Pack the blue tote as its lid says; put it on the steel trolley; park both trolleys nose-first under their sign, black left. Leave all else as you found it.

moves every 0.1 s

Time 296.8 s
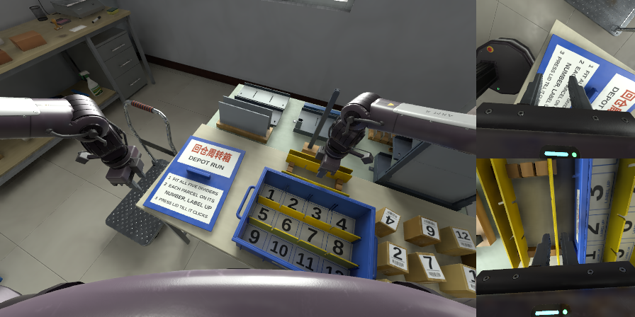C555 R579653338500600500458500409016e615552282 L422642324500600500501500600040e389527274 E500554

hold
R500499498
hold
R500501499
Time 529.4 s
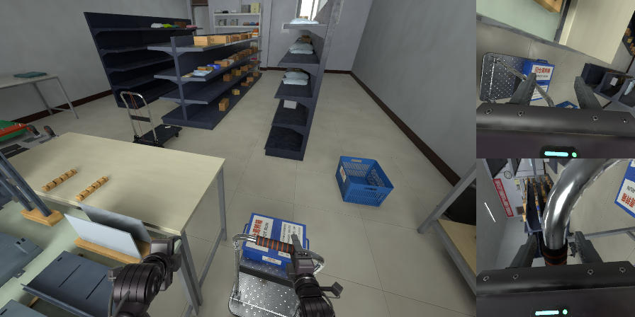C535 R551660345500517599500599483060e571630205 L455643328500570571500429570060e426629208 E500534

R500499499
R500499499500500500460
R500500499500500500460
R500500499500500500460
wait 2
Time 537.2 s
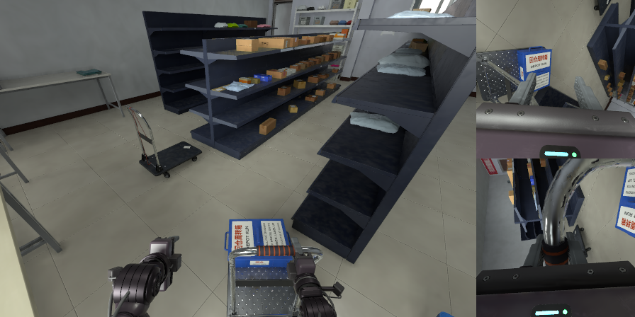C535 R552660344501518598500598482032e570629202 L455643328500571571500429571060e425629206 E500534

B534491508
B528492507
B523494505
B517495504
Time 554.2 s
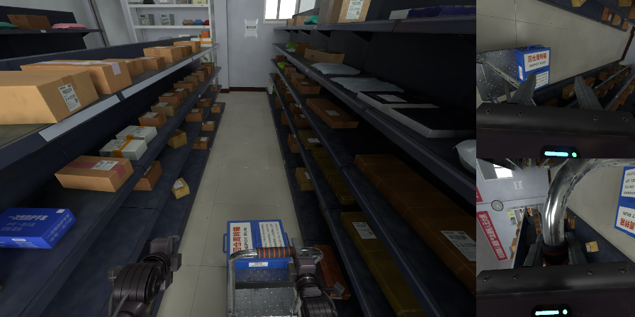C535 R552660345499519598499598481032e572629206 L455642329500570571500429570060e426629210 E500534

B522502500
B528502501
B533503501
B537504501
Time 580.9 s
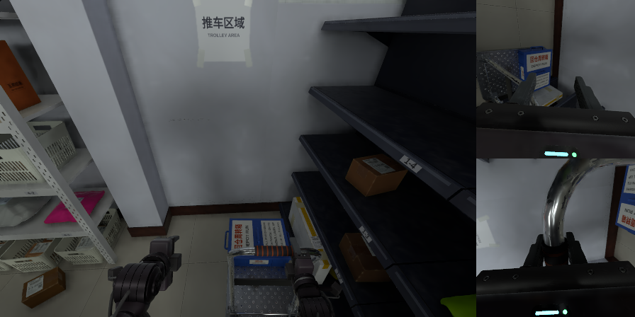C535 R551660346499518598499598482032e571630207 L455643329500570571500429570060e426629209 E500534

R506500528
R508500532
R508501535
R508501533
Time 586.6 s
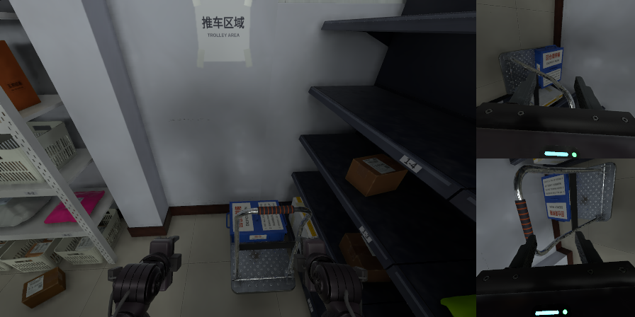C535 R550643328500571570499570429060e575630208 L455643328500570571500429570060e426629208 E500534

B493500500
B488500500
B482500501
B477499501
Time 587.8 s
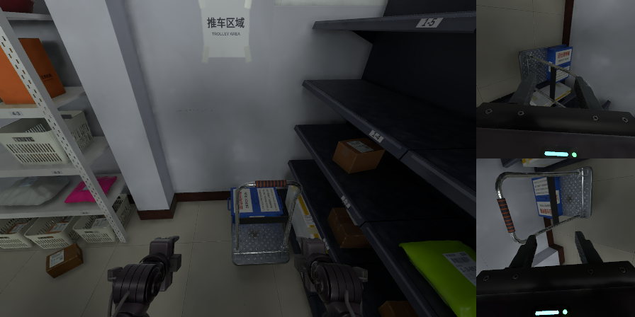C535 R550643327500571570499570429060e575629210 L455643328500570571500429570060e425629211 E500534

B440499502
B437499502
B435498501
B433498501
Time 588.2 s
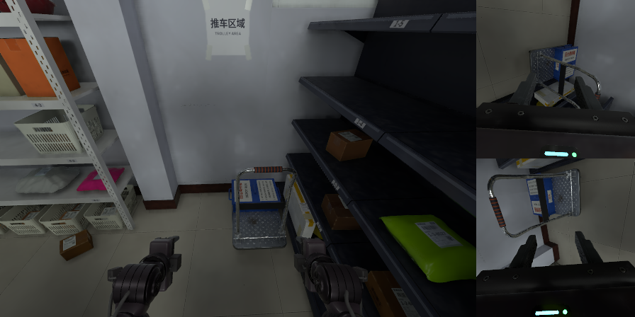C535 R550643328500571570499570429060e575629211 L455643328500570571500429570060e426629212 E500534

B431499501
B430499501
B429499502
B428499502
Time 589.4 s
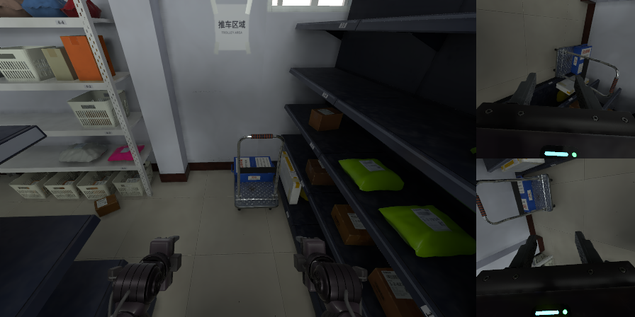C535 R550643328500571570499570429060e575630212 L455642328500570571500429570060e426629212 E500534

B439499501
B441499502
B444499501
B447499501
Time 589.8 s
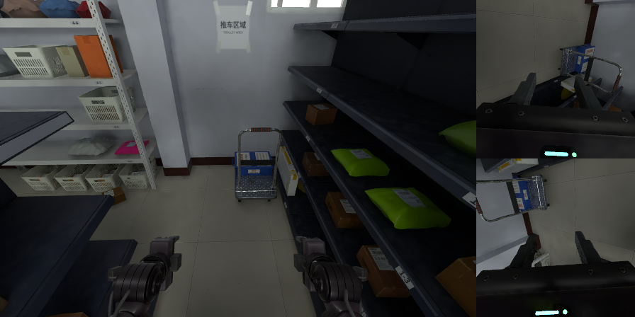C535 R550643328500571570499570429060e575630211 L455643329500570571500429570060e426629212 E500534

B451499501
B455499501
B460499501
B464499501
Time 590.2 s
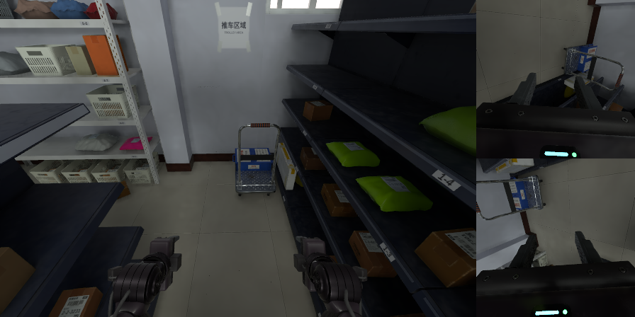C535 R550643328500571570499570429060e575630210 L455642329500570571500429570060e426629211 E500534

B469500501
B474500500
B478500500
B483499501
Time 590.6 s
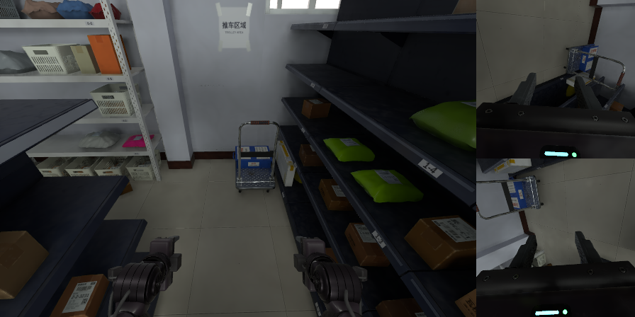C535 R550643328500571570499570429060e575630209 L455643329500570571500429570060e426629210 E500534

B489500501
B494500500
hold
B496500500
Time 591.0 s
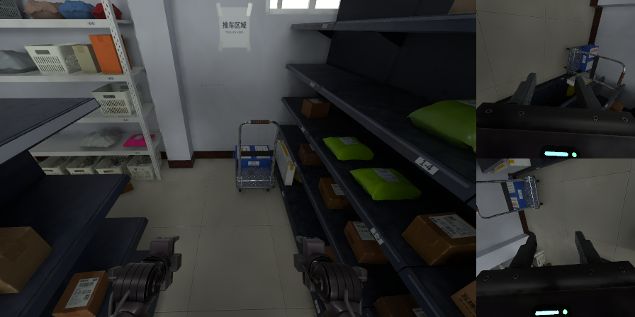C535 R550643328500571570499570429060e575630208 L455643328500570571500429570060e426629209 E500534

B491500500
B485499500
B480499501
B474500501
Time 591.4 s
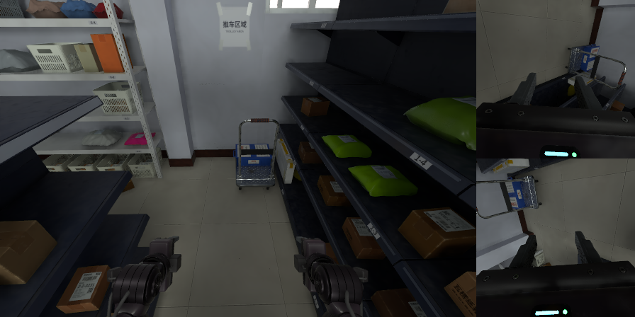C535 R550643327500571570499570429060e575629208 L455642328500570571500429570060e425628209 E500534

B469500501
B465499501
B461499501
B457499501
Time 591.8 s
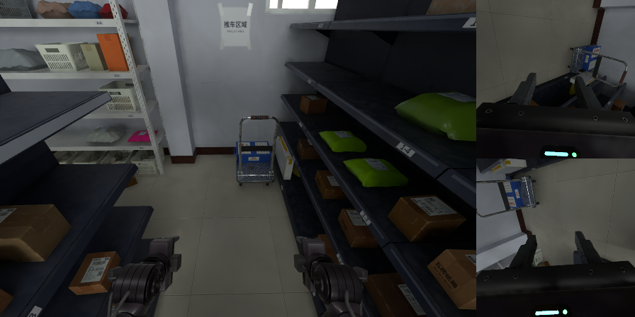C535 R550643327500571570499570429060e575629209 L455643328500571571500429571060e426628210 E500534

B453499501
B449499501
B445499501
B442499502
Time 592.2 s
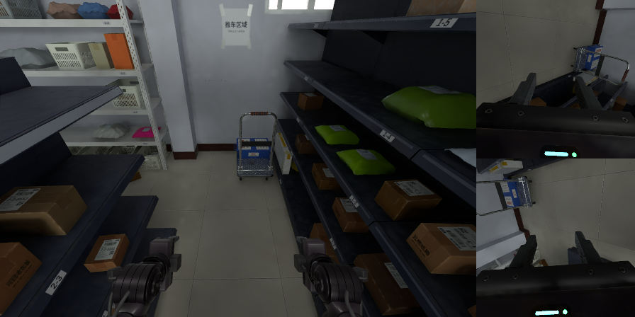C535 R550643327500571570499570429060e575629210 L455643328500570571500429570060e426629211 E500534

B439499502
B436499501
B434499501
B432499502
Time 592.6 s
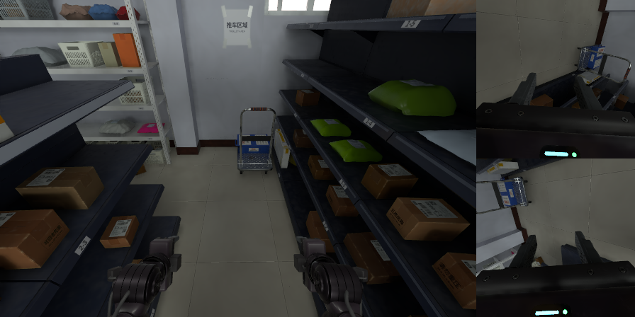C535 R550643328500571570499570429060e575629211 L455642328500570571500429570060e426629212 E500534

B430499502
B429498502
B428498502
B428499502
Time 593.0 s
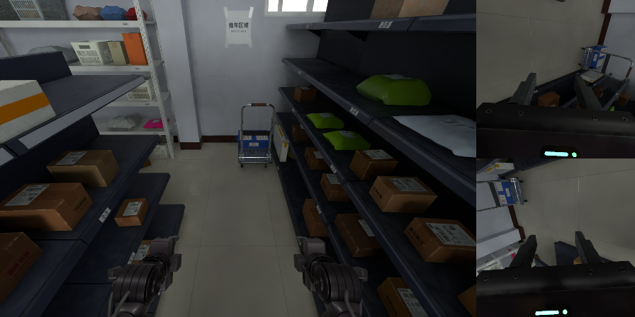C535 R550643328500571570499570429060e575629212 L455642328500570571500429570060e426629213 E500534

B428499502
B428498502
B428498502
B429499501
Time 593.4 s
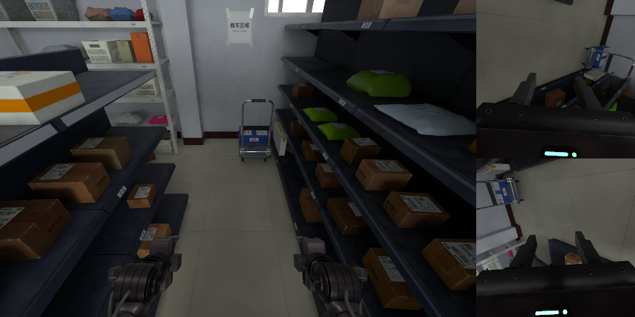C535 R550643328500571570499570429060e575630212 L455642328500570571500429570060e426629213 E500534

B430499501
B431499502
B434499502
B436499502
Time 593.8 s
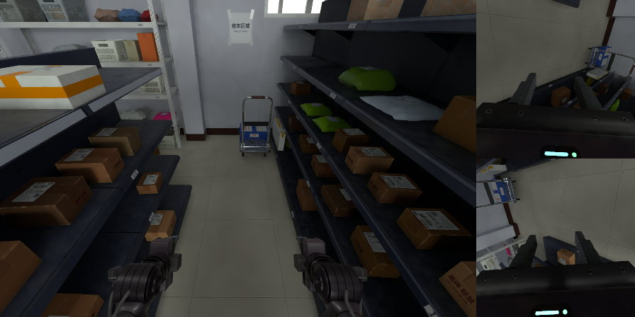C535 R550643328500571570499570429060e575630212 L455642329500570571500429570060e426629213 E500534

B439499502
B442499501
B445499501
B449499501
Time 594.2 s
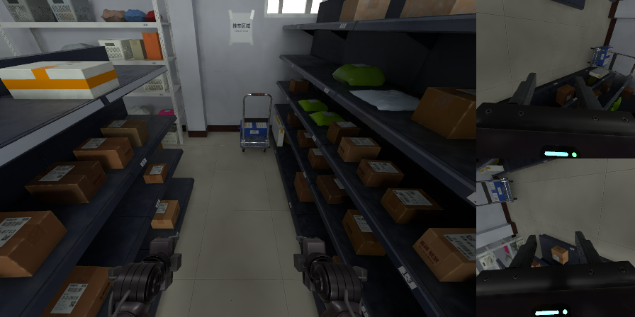C535 R550643328500571570499570429060e575630211 L455642329500570571500429570060e426629212 E500534

B453499502
B457499501
B461499501
B465499501
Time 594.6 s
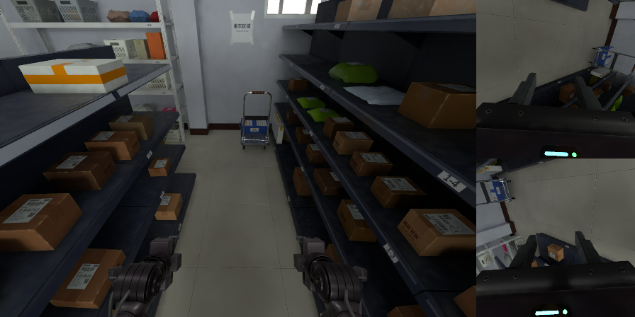C535 R550643328500571570499570429060e575630210 L455642329500570571500429570060e426629211 E500534

B470499501
B475500500
B480500500
B485500501
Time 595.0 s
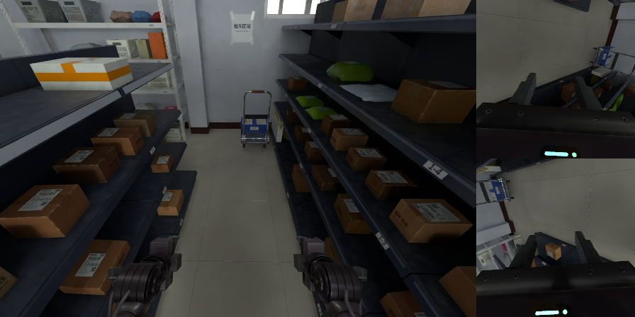C535 R550643328500571570499570429060e575630209 L455642329500570571500429570060e426629210 E500534

B490500501
hold
hold
hold
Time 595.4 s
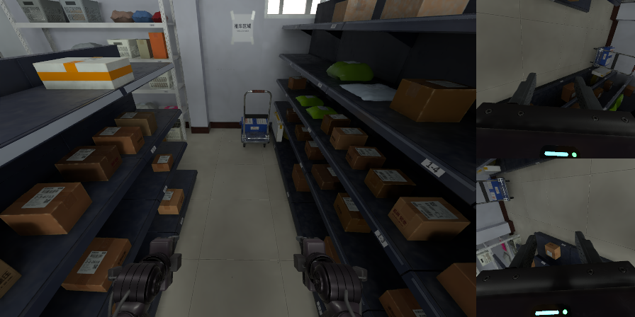C535 R550643328500571570499570429060e575630208 L455643328500570571500429570060e426629209 E500534

hold
hold
hold
hold
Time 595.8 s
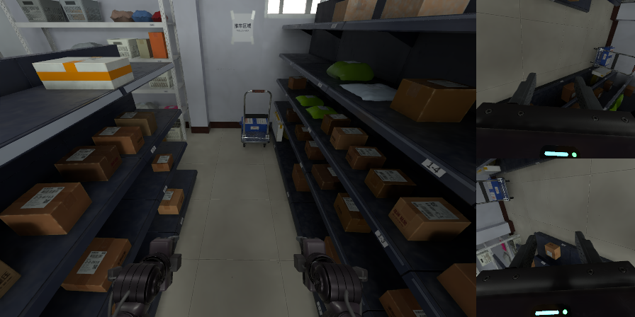C535 R550643328500571570499570429060e575630208 L455642328500570571500429570060e426629209 E500534

hold
hold
B498500500
B494500500
B489500500
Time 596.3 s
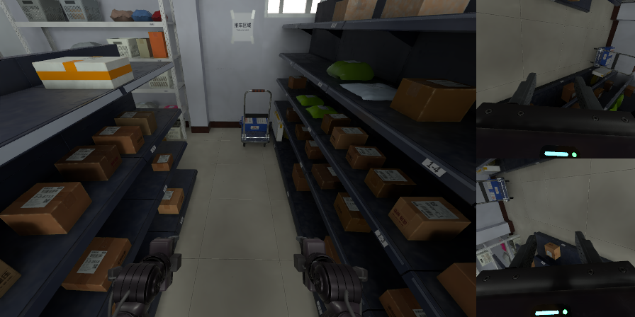C535 R550643327500571570499570429060e575629207 L455643328500571571500429571060e426629208 E500534

B484500500
B478501500
B473501500
B469501500
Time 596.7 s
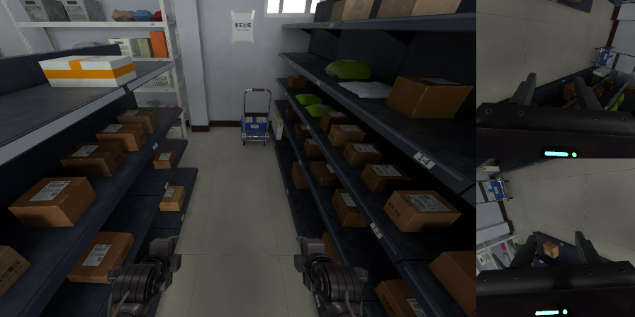C535 R550643327500571570499570429060e575629207 L455643328500571571500429571060e425628208 E500534

B465500500
B460500500
B455501500
B451501500
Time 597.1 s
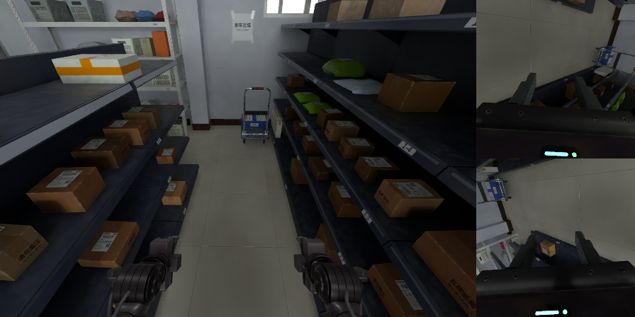C535 R550643327500571570499570429060e575629207 L455643328500571571500429571060e425629208 E500534

B447501500
B444501500
B441501500
B438501500
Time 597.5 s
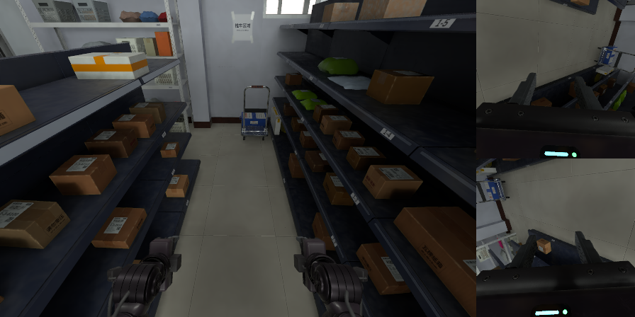C535 R550643327500571570499570429060e575629207 L455643328500570571500429570060e426629208 E500534

B436501500
B433501500
B431501500
B430501500
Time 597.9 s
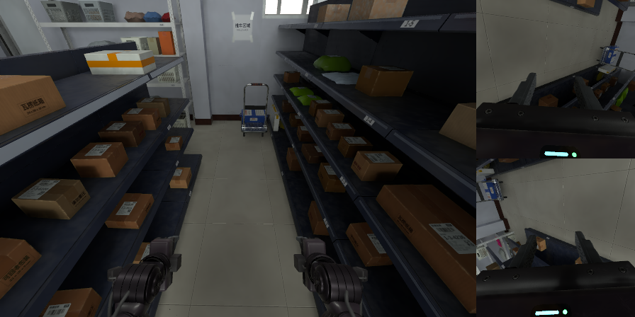C535 R550643328500571570499570429060e575629207 L455643328500570571500429570060e426629208 E500534

B429501500
B428502500
B427502500
B427501500
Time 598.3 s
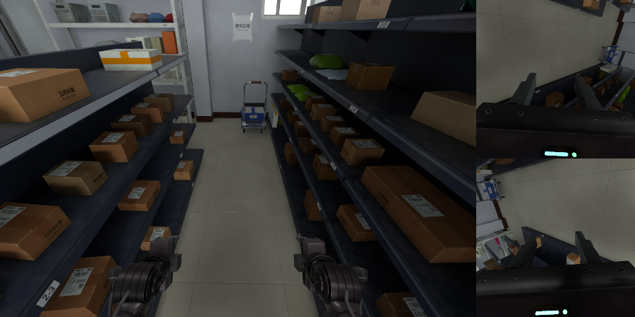C535 R550643328500571570499570429060e575629207 L455643328500570571500429570060e426629208 E500534

B428501500
B428501500
B429501500
B431501500
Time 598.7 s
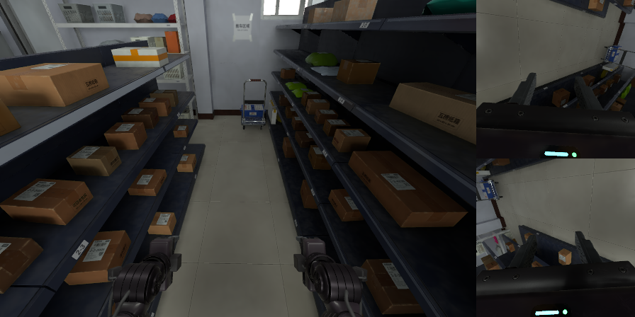C535 R550643328500571570499570429060e575630208 L455643328500570571500429570060e426629209 E500534

B433501500
B435501500
B437501500
B439501500
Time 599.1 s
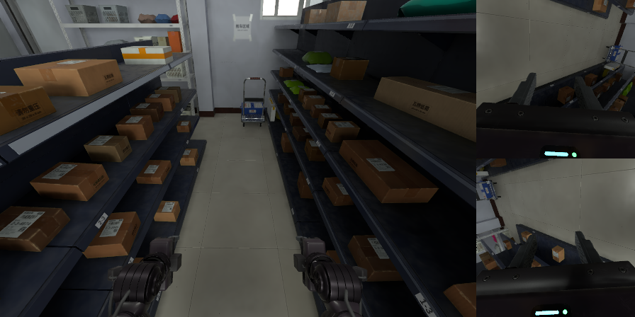C535 R550643328500571570499570429060e575630208 L455643328500570571500429570060e426629209 E500534

B443501500
B447501499
B450501499
B454501500
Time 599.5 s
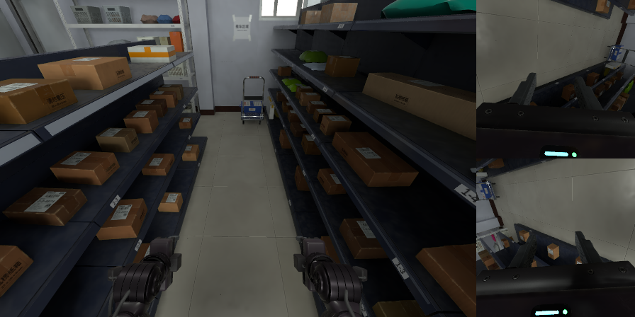C535 R550643328500571570499570429060e575630208 L455643329500570571500429570060e426629209 E500534

B459501501
B463501500
B467501500
B472500500
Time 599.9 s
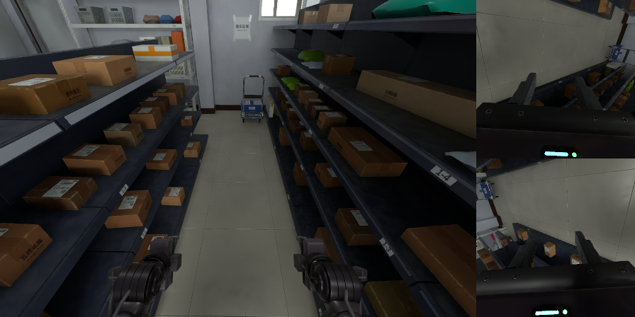C535 R550643328500571570499570429060e575630208 L455642329500570571500429570060e426629209 E500534

B477500500
B482500500
B487501500
B492500500
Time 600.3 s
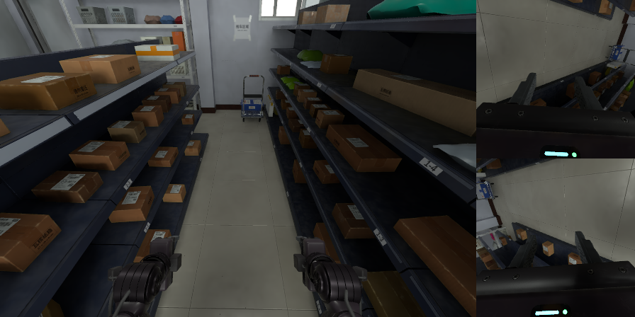C535 R550643328500571570499570429060e575630208 L455642329500570571500429570060e426629209 E500534

hold
B497500500
B493500500
B487500500
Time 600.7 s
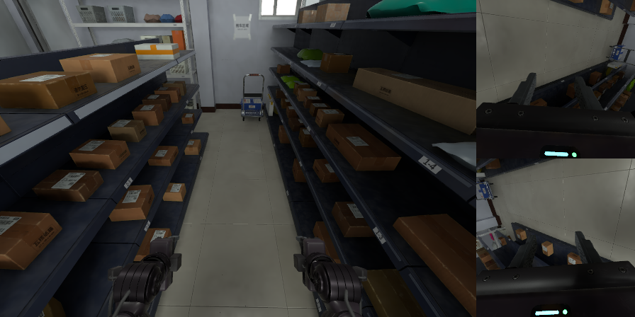C535 R550643327500571570499570429060e575629207 L455643328500571571500429571060e426629208 E500534

B481501500
B476501499
B471500499
B467500500
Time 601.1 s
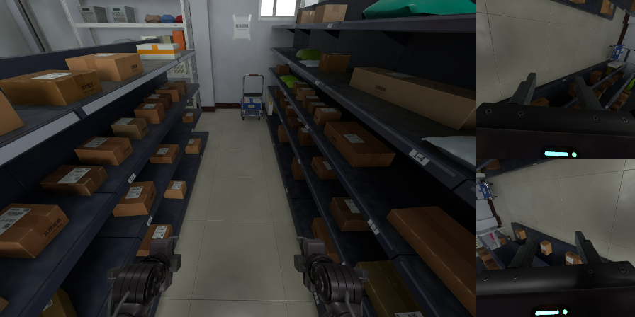C535 R550643327500571570499570429060e576629207 L455643328500570571500429570060e426628208 E500534

B462501500
B458501499
B454501499
B450501500
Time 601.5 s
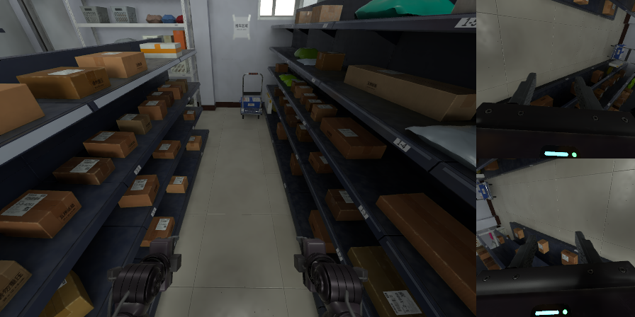C535 R550643327500571570499570429060e575629207 L455642328500570571500429570060e426628208 E500534

B446501500
B443501499
B440501499
B437501499
